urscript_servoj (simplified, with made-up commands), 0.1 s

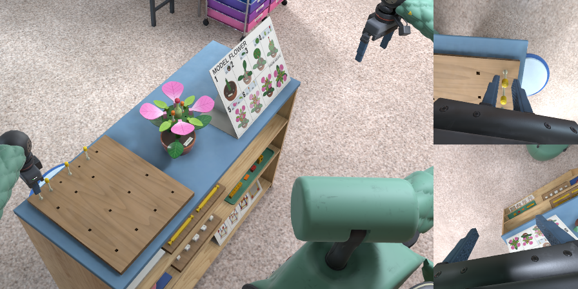R joints 38 102 -13 112 -71 109 -160, 494 -650 429, 0 0 -100, 0 100 0, 110. L joints 97 51 -106 88 95 -79 -46, 865 388 93, 0 0 -100, 99 15 0, 24. Torso joints 616. Camera -77 450 1293, 48 -42 -77, -60 -80 5
right: servoj([0.6570, 1.7850, -0.2191, 1.9479, -1.2308, 1.9090, -2.7976])
right: rq_move(0)
left: servoj([1.7010, 0.8960, -1.8575, 1.5311, 1.6556, -1.3839, -0.8018])
left: rq_move(198)
set_torso([0.616])

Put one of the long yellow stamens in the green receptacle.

right: servoj([0.6579, 1.7855, -0.2203, 1.9481, -1.2306, 1.9087, -2.7979])
left: servoj([1.6907, 0.8948, -1.8575, 1.5311, 1.6495, -1.3754, -0.7993])
